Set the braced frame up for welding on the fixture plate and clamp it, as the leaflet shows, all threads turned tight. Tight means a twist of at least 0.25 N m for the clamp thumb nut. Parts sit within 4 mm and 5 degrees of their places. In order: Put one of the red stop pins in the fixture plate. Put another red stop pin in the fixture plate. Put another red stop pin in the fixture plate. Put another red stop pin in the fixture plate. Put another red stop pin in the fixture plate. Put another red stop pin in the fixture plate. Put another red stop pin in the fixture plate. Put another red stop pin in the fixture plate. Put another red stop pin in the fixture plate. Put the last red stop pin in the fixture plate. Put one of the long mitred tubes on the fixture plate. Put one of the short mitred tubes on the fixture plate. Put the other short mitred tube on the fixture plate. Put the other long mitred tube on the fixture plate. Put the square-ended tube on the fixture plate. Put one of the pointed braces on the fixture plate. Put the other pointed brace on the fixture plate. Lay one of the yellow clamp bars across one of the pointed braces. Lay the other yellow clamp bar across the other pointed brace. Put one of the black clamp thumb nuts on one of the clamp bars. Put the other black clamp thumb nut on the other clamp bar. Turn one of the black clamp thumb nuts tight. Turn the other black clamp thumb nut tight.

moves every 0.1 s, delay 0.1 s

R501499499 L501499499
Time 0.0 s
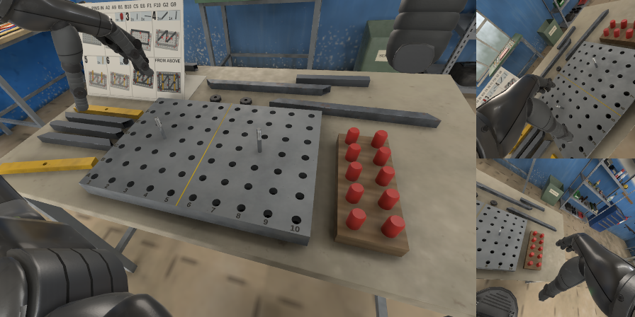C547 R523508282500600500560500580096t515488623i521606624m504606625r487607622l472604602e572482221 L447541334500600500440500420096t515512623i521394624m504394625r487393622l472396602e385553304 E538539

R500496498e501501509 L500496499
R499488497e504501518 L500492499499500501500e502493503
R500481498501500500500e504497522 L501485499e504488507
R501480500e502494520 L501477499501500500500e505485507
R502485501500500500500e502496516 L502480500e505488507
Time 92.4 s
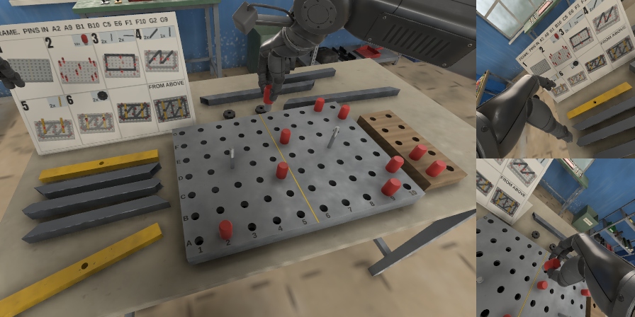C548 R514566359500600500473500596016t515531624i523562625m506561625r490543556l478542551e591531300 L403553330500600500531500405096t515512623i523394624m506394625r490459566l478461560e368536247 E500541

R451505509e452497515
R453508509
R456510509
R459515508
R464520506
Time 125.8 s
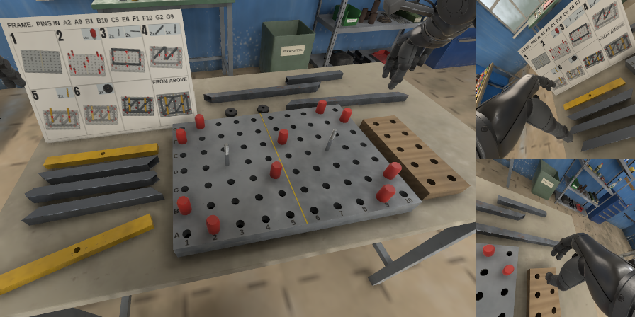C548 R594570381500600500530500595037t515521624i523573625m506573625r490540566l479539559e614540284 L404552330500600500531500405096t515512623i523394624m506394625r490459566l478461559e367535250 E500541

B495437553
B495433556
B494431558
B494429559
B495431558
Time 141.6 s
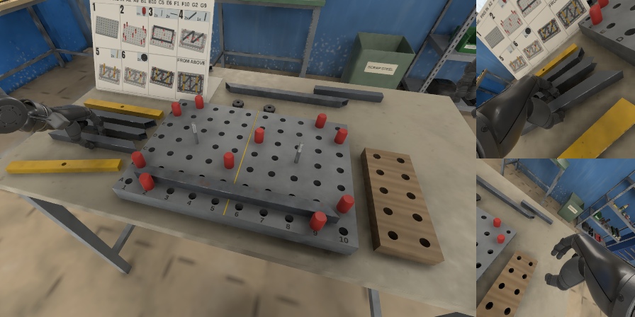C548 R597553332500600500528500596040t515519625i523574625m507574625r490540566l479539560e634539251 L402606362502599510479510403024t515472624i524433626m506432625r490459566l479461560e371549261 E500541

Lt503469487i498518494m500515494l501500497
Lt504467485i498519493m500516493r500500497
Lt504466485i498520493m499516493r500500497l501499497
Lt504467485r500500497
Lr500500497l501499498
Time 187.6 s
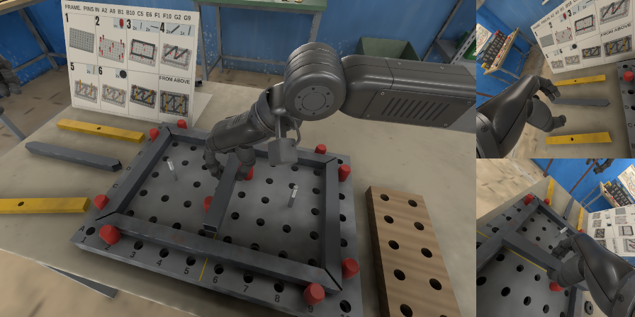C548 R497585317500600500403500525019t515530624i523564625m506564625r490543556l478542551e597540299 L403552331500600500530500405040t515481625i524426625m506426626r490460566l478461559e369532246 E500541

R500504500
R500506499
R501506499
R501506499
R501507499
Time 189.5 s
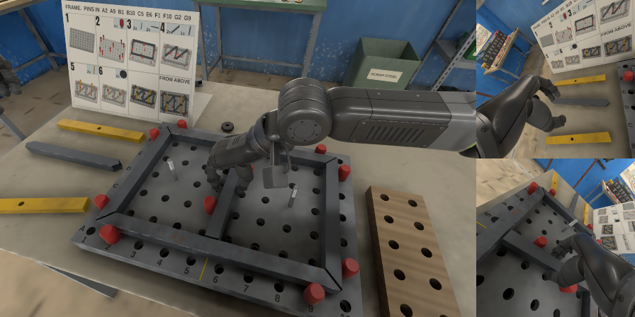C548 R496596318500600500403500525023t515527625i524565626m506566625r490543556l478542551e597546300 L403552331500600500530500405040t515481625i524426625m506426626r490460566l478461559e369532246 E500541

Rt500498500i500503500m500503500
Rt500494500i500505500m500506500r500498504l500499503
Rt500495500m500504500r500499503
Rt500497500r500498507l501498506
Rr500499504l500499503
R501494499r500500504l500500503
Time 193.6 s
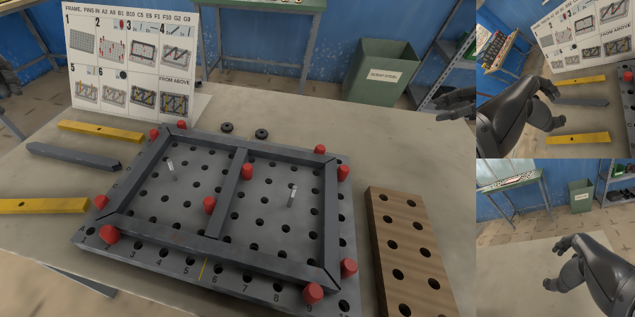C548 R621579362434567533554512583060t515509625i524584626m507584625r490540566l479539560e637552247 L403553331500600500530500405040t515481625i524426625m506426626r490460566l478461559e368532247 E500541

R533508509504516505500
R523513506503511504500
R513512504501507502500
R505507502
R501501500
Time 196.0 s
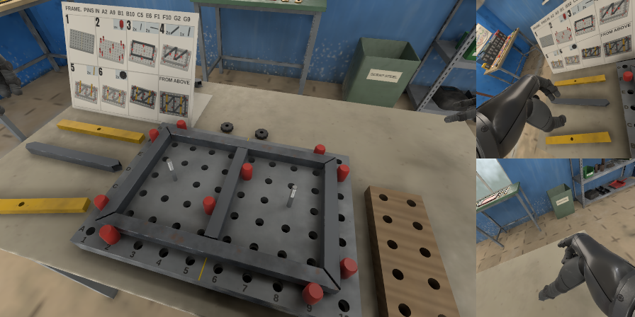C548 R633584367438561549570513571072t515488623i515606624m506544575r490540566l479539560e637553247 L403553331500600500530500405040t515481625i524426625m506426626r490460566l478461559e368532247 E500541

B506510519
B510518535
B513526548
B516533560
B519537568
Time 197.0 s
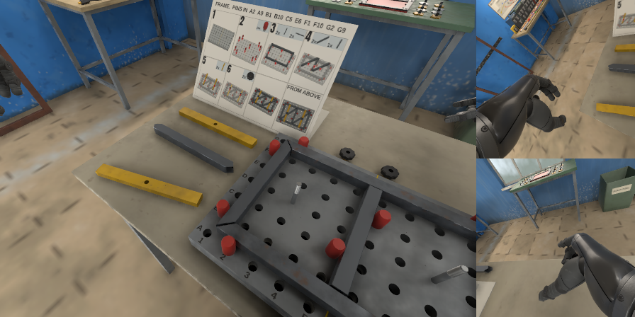C548 R633584367438561549570514571072t515488623i515606624m506543574r490540566l479539560e640553242 L403553331500600500530500405040t515481625i524426625m506426626r490460566l478461559e371532248 E500541

B514528552
B511520539
B507512525
hold
hold
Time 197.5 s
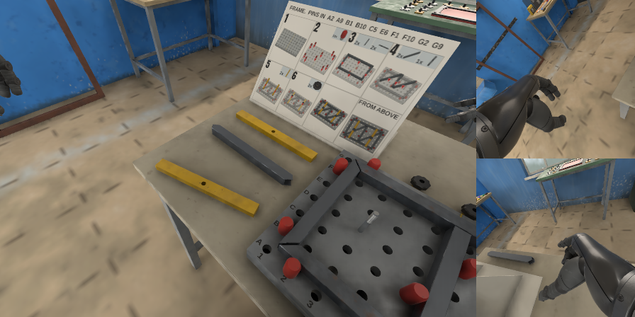C548 R634584367438561549570513570072t515488623i515606624m506543574r490540566l479539560e638553246 L403553331500600500530500405040t515481625i524426625m506426626r490460566l478461559e370533246 E500541

hold
hold
hold
hold
hold
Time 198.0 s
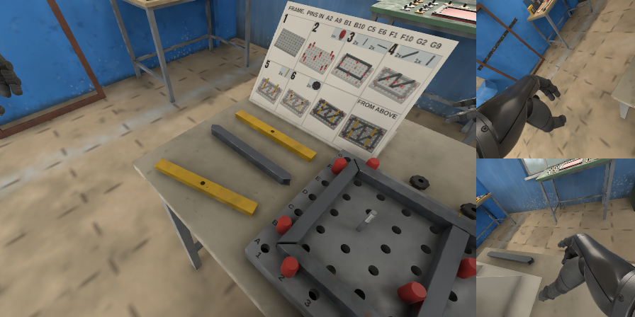C548 R633584367438561549570513570072t515488623i515606624m506543574r490540566l479539560e637553247 L403553331500600500530500405040t515481625i524426625m506426626r490460566l478461559e368532247 E500541

R500499499
hold
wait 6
R496505508t500511502i500495502
R492511517t500516502i500490502
R488517525t500516501i500489501
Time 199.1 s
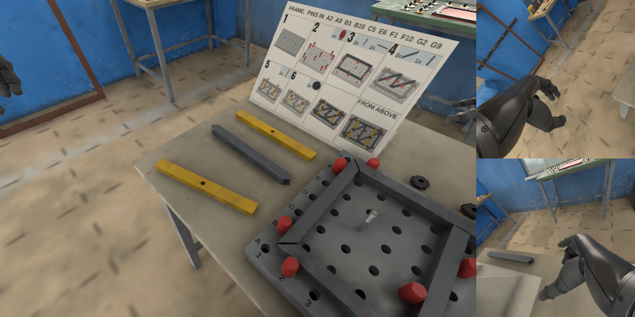C548 R633585368438561550570513570070t515490623i515605624m506543574r490540566l479539560e637554248 L403553331500600500530500405040t515481625i524426625m506426626r490460566l478461559e368532247 E500541

R487519528t500512500i500488500
R486521529t500511500i500489500
R487520528i500488500
R488517525t500507500i500488500
R490514520i500495500
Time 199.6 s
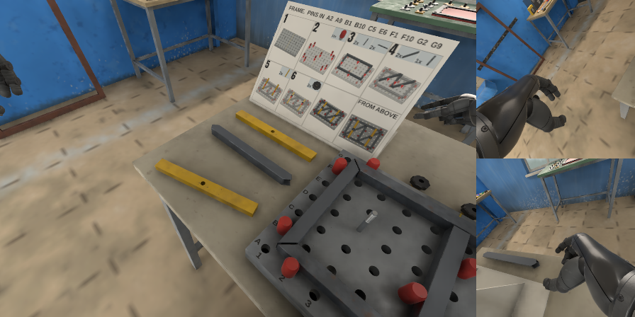C548 R627595382438561549569514571038t515511625i515585625m506543574r490540566l479539560e632557262 L403553331500600500530500405040t515481625i524426625m506426626r490460566l478461559e368532246 E500541

R494507512i500496500
Rt500502500
Rt501505499i501492499m500500499l500500499
Rt500501500i500499500m499500500l500501500
Rm500500501
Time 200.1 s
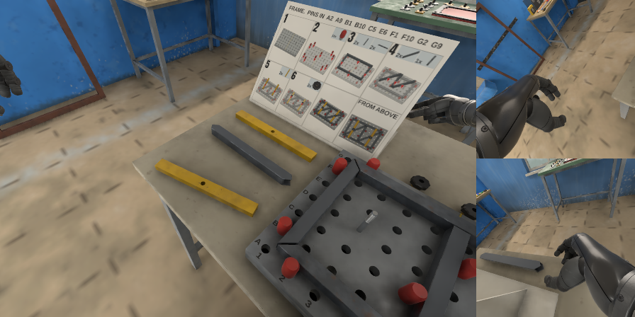C548 R624599387438561549570514571029t515516624i515576625m506543574r490540566l479539560e629559268 L403553331500600500530500405040t515481625i524426625m506426626r490460566l478461559e368532246 E500541

R496501502m500500501
R491504507501501500500
R486507512l500499500
R484508515
R483508515
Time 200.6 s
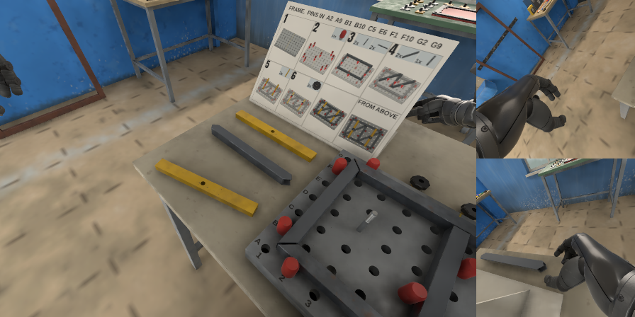C548 R621601390439561550570513570029t515516624i515577625m506543575r490540566l479539560e627560271 L403553331500600500530500405040t515481625i524426625m506426626r490460566l478461559e368532246 E500541

R483508515e489500517
R484507515t500506500i500494500
R485506514t500512500i500489500
R489505510t500512500i500488500
R494502505t500505500i500495500
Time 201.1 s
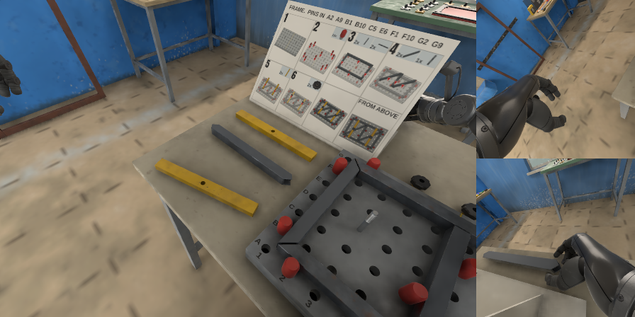C548 R613605398438561550570513570022t515521625i515572626m506543575r490540566l479539560e621561279 L403552331500600500530500405040t515481625i524426625m506426626r490460566l478461559e368532246 E500541

Rt501509498i501490498m500500498r500500499l500501499
Rt502521493i503479493m500500497r500500497l501500498
Rt503530488i505470487m500500497l501500497
R500499499t502524492i504476491m500500497r500500497l501500497
Rt502521493i503479492m500500497r500500497
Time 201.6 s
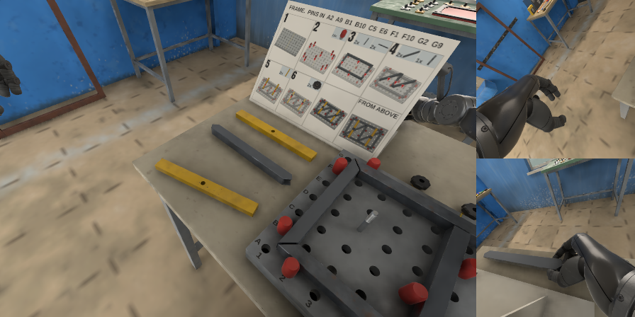C548 R611606400439561550570513570009t515530624i516564625m506543572r490540563l479539557e620561280 L403552331500600500530500405040t515481625i524426625m506426626r490460566l478461559e368532246 E500541

Rt502522492i503477491m500500497r500500497l501500498
Rt502519494i503481494m500500497r500500497l500500498
Rt502515495i503484495m500500497r500500497l500500498
Rm500500497l500500498
Rm500500497r500501498l500501498
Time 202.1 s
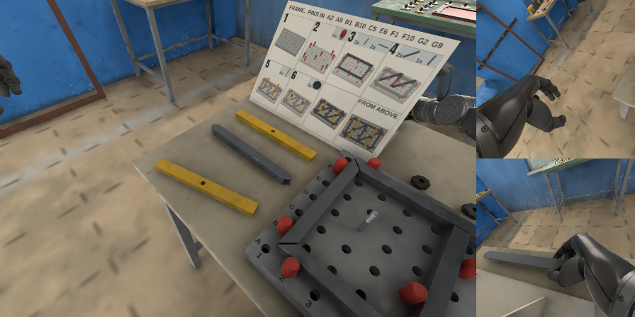C548 R611606400439561550570513570010t515529624i516564625m506544566r491540559l479539553e620561280 L403552331500600500530500405040t515481625i524426625m506426626r490460566l478461559e368532246 E500541

Rm500500497
R504499494
R511499487t501515496m500501498r499501499l500501499
R520498477t501517495i502482494
R526498471t502521493i503479492r499501499l500501499
R530498468t501518495i502483494r500501499l500501499
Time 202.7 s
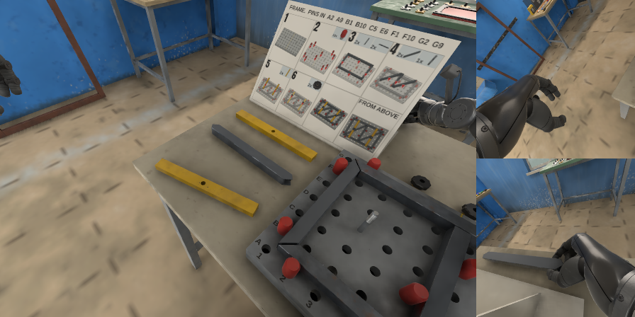C548 R615606395439561551570513570010t515529624i516564625m506544563r490541557l478541552e624561276 L403553331500600500530500405040t515481625i524426625m506426626r490460566l478461559e368532246 E500541

R530498467500500500500t502517495r500502499
R529498467t502516496i502484495
R529498467
R529498467
R530498467
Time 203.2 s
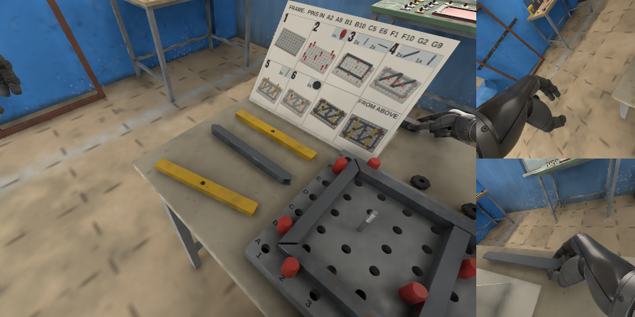C548 R630606379439561551571513570010t515529624i515564625m506545562r490543556l478542551e632561261 L403552331500600500530500405040t515481625i524426625m506426626r490460566l478461559e368532246 E500541

R530498467t502516495
R529498467
R529499466
R529499467
R529499468
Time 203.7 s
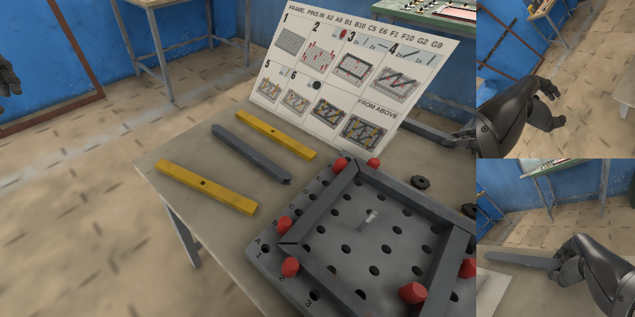C548 R646606363439561551571513570010t515529624i515564625m506545562r490543556l478542551e636560247 L403552331500600500530500405040t515481625i524426625m506426626r490460566l478461559e368532246 E500541

R530499467t502517495i503482494
R529499467t503521493i504479492
R529499467t502517495i503482494
R527499470t502516495i502484495
R523499474
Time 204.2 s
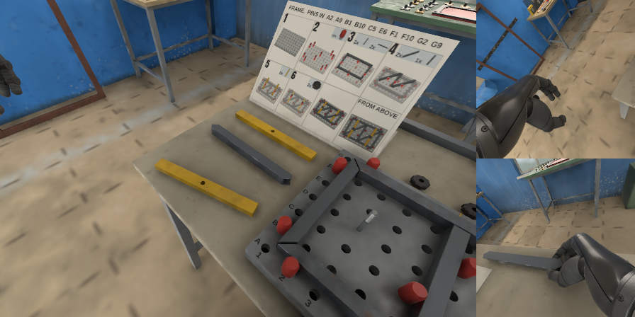C548 R661606347439561551571513570010t515529624i516564625m506545562r490543556l478542551e638557238 L403552331500600500530500405040t515481625i524426625m506426626r490460566l478461559e368532247 E500541

R516499482t501508498i501492498
R507499491t501500500i501500500
Rt500499500i501501500
Rt500499500i500501500
R499499500t500498500i500501500
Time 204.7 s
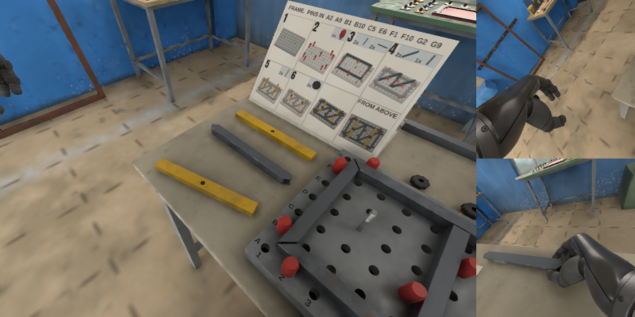C548 R668606340439561551570513570013t515527624i516566626m506545562r490543556l478542551e638555235 L403552331500600500530500405040t515481625i524426625m506426626r490460566l478461559e368532247 E500541

Rt500497500i500502500
Rt500493500i500508500m500499504r500499504l500499503
Rt500494500i500507500m500498507
Rt500496500m500499509r500498507l501498506
Ri499501500l500499503
R499495500t500496500i499504500m500501504r500501503l500500503
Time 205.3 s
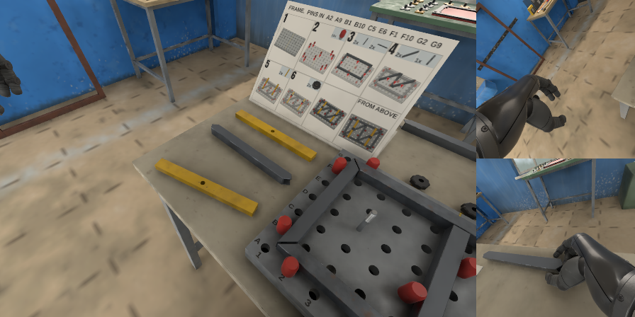C548 R668606340439561551570513570023t515520624i516573626m506543570r490541562l478540555e638555235 L403552331500600500530500405040t515481625i524426625m506426626r490460566l478461559e368532247 E500541

R498489501t500494500i500506500m500501503r500500502l500500502
R497482502i500505500r500500502
R495477503
R495476503l501500501
R496478503r500499501
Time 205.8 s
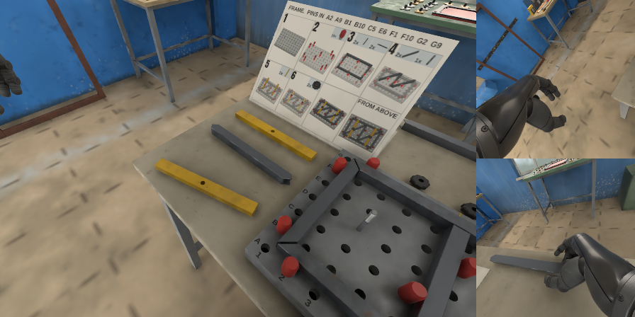C548 R667599341439561551570513570032t515515624i515579626m506544574r490541565l478540558e639554234 L403552331500600500530500405040t515481625i524426625m506426626r490460566l478461559e368532247 E500541

R498484502
Rl500499501
R499497500
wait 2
Rt500499500i500502500
Rt500494501i502508501m499500511
Rt500484501i505517501m498511533
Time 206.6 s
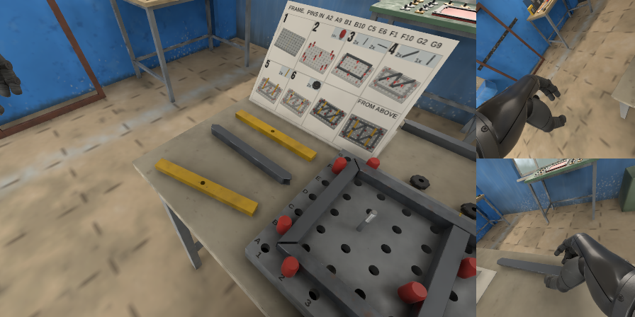C548 R666594341439561551570513570032t515514624i515579626m506544574r490540566l478539560e639553233 L403552331500600500530500405040t515481625i524426625m506426626r490460566l478461559e368532247 E500541

Rt500478499i506519500m499541547
Rt500480498i506518498m500555539
Ri504510498m502549517
Rm502528502
hold
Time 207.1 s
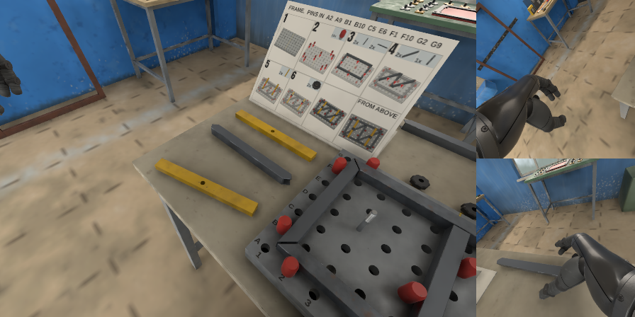C548 R666594341439561551570513570095t515489623i523604625m505595627r490540566l478539560e639553233 L403552331500600500530500405040t515481625i524426625m506426626r490460566l478461559e368532247 E500541

hold
Rm500501500
R497497501499500498500t500509501i500493501m500495500
R495493503497499496500t500515501i500487501m500489500
R492490507495499493500t500515501i500486501m500488500
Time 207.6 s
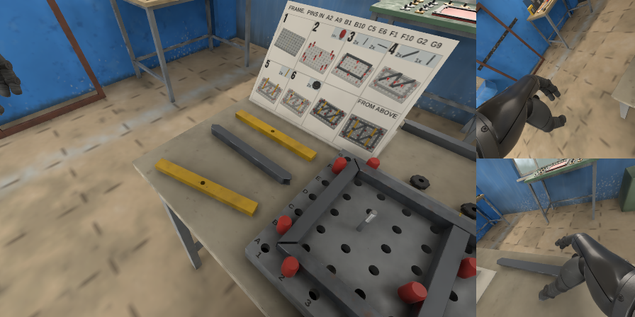C548 R666594342439561550571513570096t515490623i523604625m507605625r490540566l478539560e639553233 L403552331500600500530500405040t515481625i524426625m506426626r490460566l478461559e368532247 E500541

R488491511492498489500t500513500i500489500m500488500
R485494514489498486500t500513500i500489500m500488500
R484495515488498485500t500514500i500490500m500488500
R484496515488498484500t500512500i501489500m500488500
R485497514489498484500t500503500i500490500m500488500e499501519
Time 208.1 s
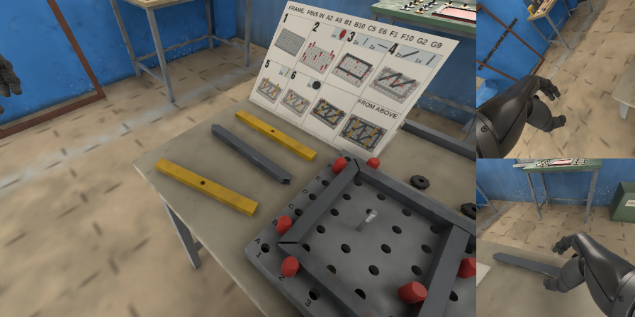C548 R660592346451578538570510570056t515513624i523583626m507585625r490540566l478539560e638554237 L403552331500600500530500405040t515481625i524426625m506426626r490460566l478461559e368532247 E500541

R485498514489499485500t500502500i500495500m500495500
R484497514489499485500t500502500i500496500m500495500
R483499515488499484500
R484499515488499484500i500497500
R484500515488499485500t501509499i500495499m500495499r500500498l500501498
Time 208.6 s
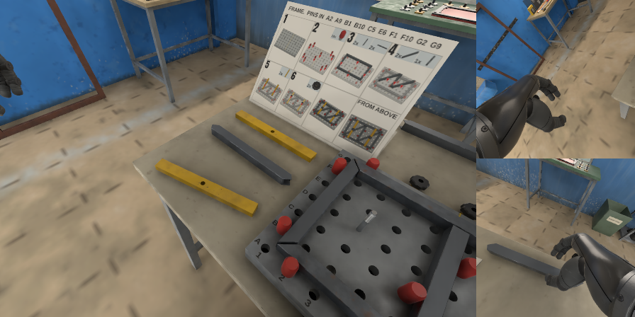C548 R654592353474594520571504571039t515519624i524573626m507574625r490540566l478539560e636556248 L403553331500600500530500405040t515481625i524426625m506426626r490460566l478461559e368532247 E500541

R484503514488499485500t500501500i500500499m500499500r500501500l501500500
R486505512490499486500i500502500m500501500r500500501
R489508509493500489500r500500501l500500501
R493508505495500493500
R497505502
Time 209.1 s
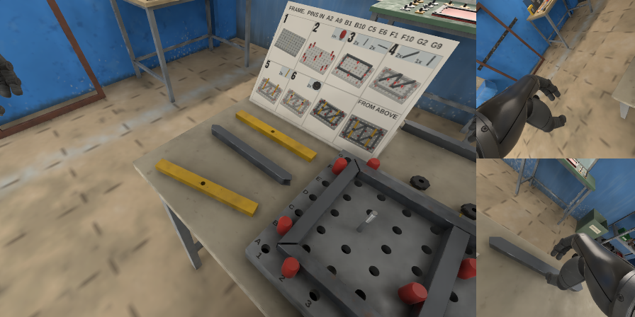C548 R648594359498600502570500571036t515522624i524573625m507573625r490540566l479539559e632557261 L403553331500600500530500405040t515481625i524426625m506426626r490460566l478461559e368532246 E500541

hold
hold
hold
R499509499
R499520499t500503500i500497500m500497500
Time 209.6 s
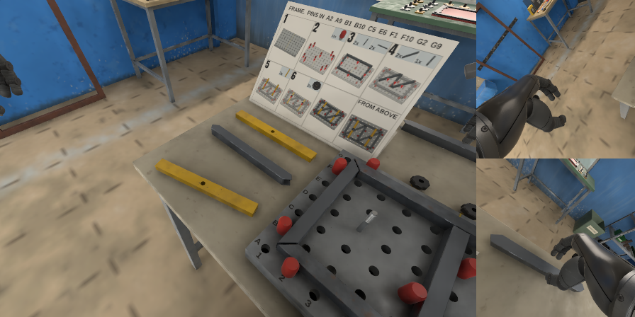C548 R647596360501600500570500571037t515521624i524573625m507573625r490540566l478539559e631557263 L403553331500600500530500405040t515481625i524426625m506426626r490460566l478461559e368532246 E500541

R500525499500499501500t500506500i500491500m500492500
R500522499i500495500m500490500
R500512499t500505500i500494500m500495500
R499504499t500504500i500496500
Rt500504500
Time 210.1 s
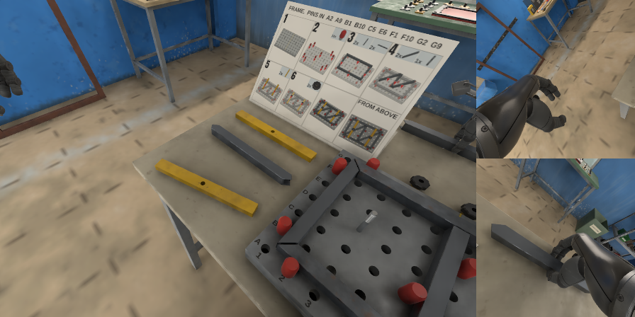C548 R647606360500600500570500572024t515527624i524566626m507565626r490540566l478539559e631560262 L403553331500600500530500405040t515481625i524426625m506426626r490460566l478461559e368532246 E500541

Rt500506499i499497499m500495499
Rt502519494i498490497m499488496r500500497l501500498
Rt504531487i498483494m499483492
Rt504533485i498482493m499482491r500500497l501500497
Rt504534485i498481493m499481491r500500497
Rr500500497l501500498
Rm498482492r500500497l500500498
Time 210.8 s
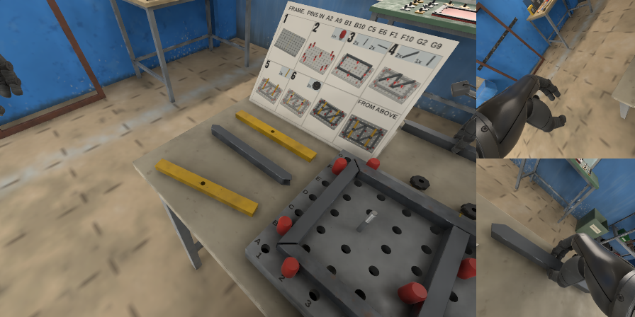C548 R647606360500600500570500572019t515530624i524564625m507564625r490540562l479539556e631560262 L403553331500600500530500405040t515481625i524426625m506426626r490460566l478461559e368532246 E500541

Rt503532487i497483494m498483493r500500497l500500498
Rt503530487i497484494m499484493l500500498
Rt503528489i497485495r500501497l500501498
R500494499t503526490i497486495m499485494l500501498
R500487499m499486494
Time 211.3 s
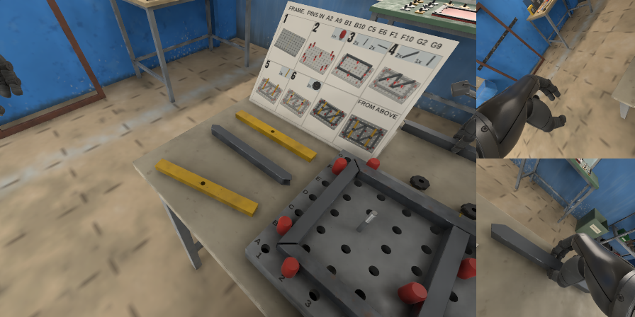C548 R647606360500600500570500572019t515530624i524564625m507564625r490540558l479540553e631560262 L403553331500600500530500405040t515481625i524426625m506426626r490460566l478461559e368532246 E500541

R500476500t502525491i498487496r499501499l500501499
R499465499l500501499
R499455499r500501499
R499449499t502524492m498487495r500502499
R499448499
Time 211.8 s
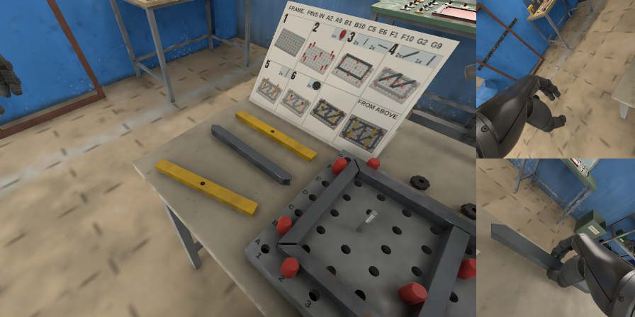C548 R647595360500600500570500572019t515529624i524564625m507563625r490542557l478541551e631557263 L403553331500600500530500405040t515481625i524426625m506426626r490460566l478461559e368532246 E500541

R498449499e496482509
R499456499
R500464499t502524492i498489496m500488495
R499477499
hold
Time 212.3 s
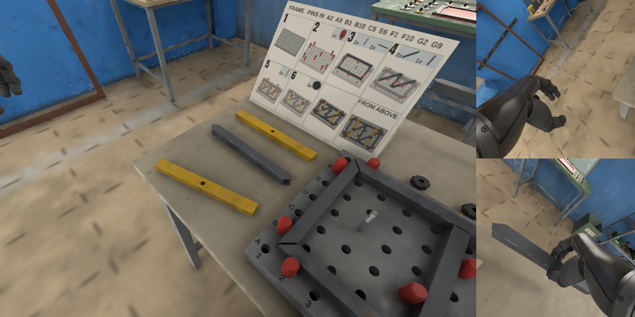C548 R647572360500600500570500572019t515529625i524563625m506563626r490543556l478541551e629550267 L403553331500600500530500405040t515481625i524426625m506426626r490460566l478461559e368532246 E500541

Rt502525491i499488496
hold
hold
B500501499
B498506493
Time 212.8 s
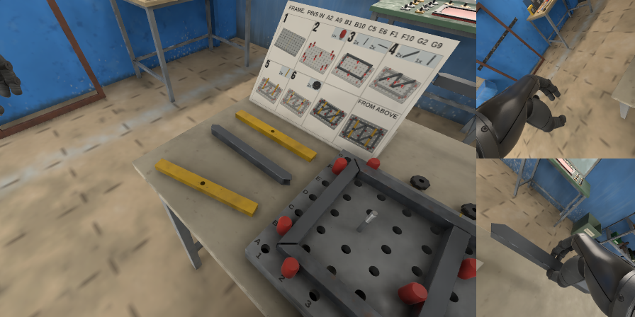C548 R647570360500600500570500572019t515529624i524563625m507563626r490543556l478541551e629549268 L403552331500600500530500405040t515481625i524426625m506426626r490460566l478461559e368532246 E500541

B495517481
B492530466
B489542452
R495493497 B487551441
B486557434
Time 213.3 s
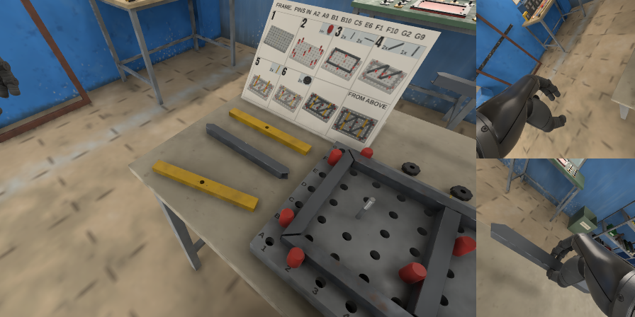C548 R646570359499600500570501572019t515529624i524563625m507563626r490543556l478541551e627549267 L402552331499600500530500405040t515481625i524426625m506426626r490460566l478461559e366533245 E500541

B486563428
B486564426
B486564426
B486560431
B487555437
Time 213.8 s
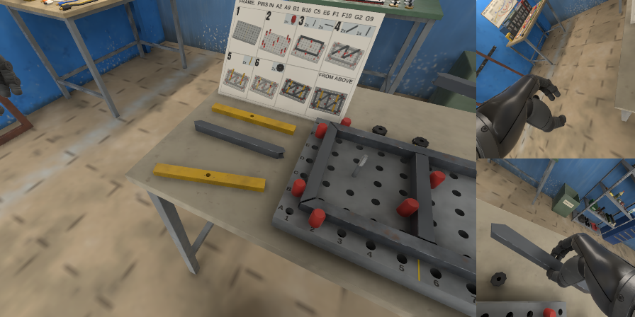C548 R647570360500600500570500572019t515529624i524563625m507563626r490543556l478541551e629549268 L403553331500600500530500405040t515481625i524426625m506426626r490460566l478461559e368533247 E500541

B489545448
B491536458
B493524472
B496512486
hold
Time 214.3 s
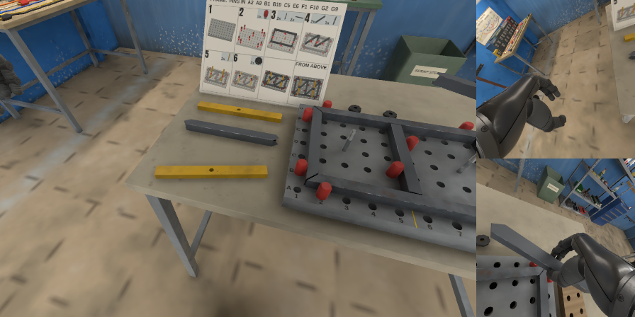C548 R647569360500600500570500572019t515529624i524563625m507563626r490543556l478541551e630549268 L403553331500600500530500405040t515481625i524426625m506426626r490460566l478461559e369532247 E500541

hold
hold
hold
hold
hold
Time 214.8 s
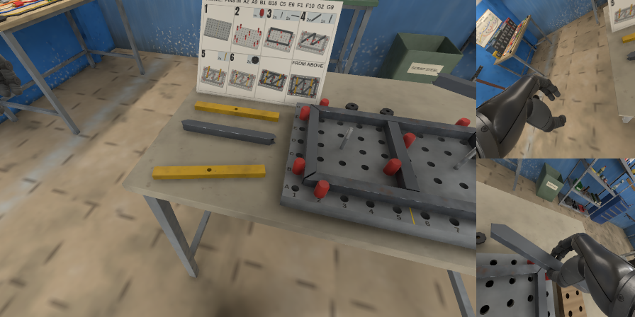C548 R647570360500600500570500572019t515529624i524563625m507563626r490543556l478541551e628549267 L403552331500600500530500405040t515481625i524426625m506426626r490460566l478461559e368532246 E500541

hold
hold
R497498497500496500500
R494497495500492500500
R490497492500488500500
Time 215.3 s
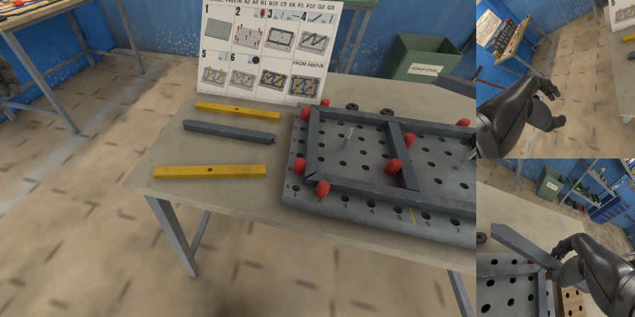C548 R647570359500600500568500573019t515529624i524563625m507563626r490543556l478541551e629549267 L403552331500600500530500405040t515481625i524426625m506426626r490460566l478461559e368532246 E500541

R488497490500484500500
R487498489500482500500
R487499488500481500500
R486499489501481500500
R486498489501481500500
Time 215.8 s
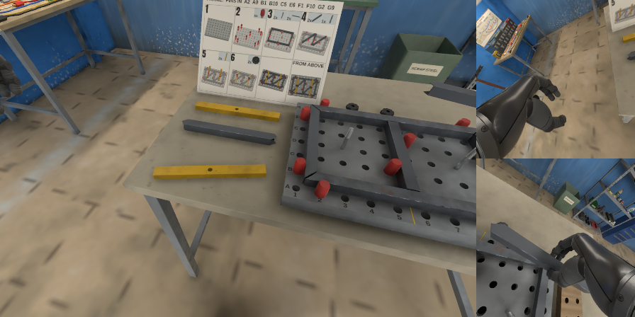C548 R641570355500600500546500589019t515529624i524563625m507563626r490543556l478541551e632551260 L403552331500600500530500405040t515481625i524426625m506426626r490460566l478461559e368532246 E500541

R486498489500481500500
R486498489500481500500
R486498488500481500500
R487498488500481500500
R486498489500481500500
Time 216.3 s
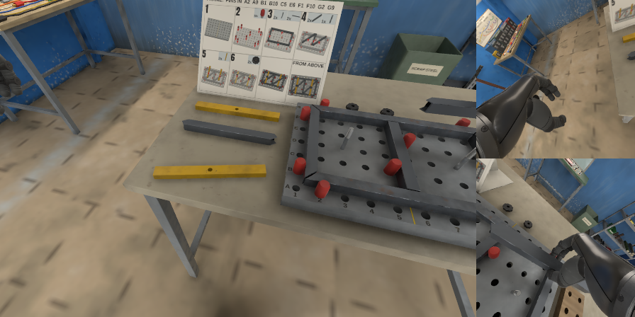C548 R635571350500600500514500599019t515529624i524563625m507563626r490543556l478541551e635552253 L403553331500600500530500405040t515481625i524426625m506426626r490460566l478461559e368532246 E500541

R486498489500481500500
R486499489500481500500
R487499489500481500500
R487500489500481500500
R486500489501481500500
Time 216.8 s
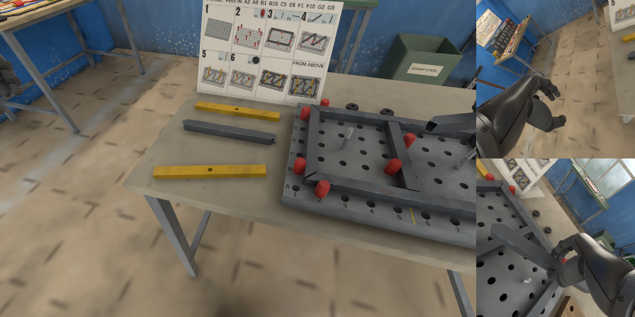C548 R628572345501600500480500598019t515529624i524563625m507563626r490543556l478541551e636552250 L403553331500600500530500405040t515481625i524426625m506426626r490460566l478461559e368532246 E500541

R486501489501482500500
R486502488500481500500
R487505488500481500500
R487509490500482500500
R490517492500487500500
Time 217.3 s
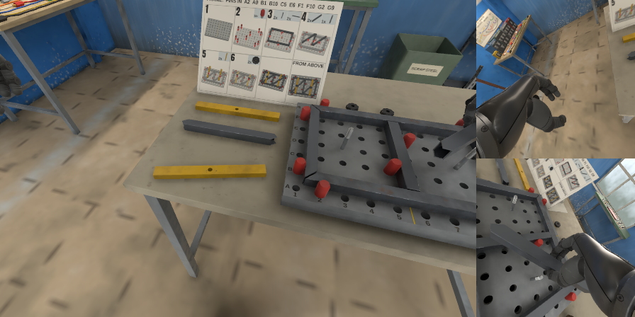C548 R621574339501600502449499586019t515529624i524563625m507563626r490543556l478541551e637553247 L403552331500600500530500405040t515481625i524426625m506426626r490460566l478461559e368532246 E500541

R493525495500492500500
R497527497
R499524498500499500500
R500513499
R499503499
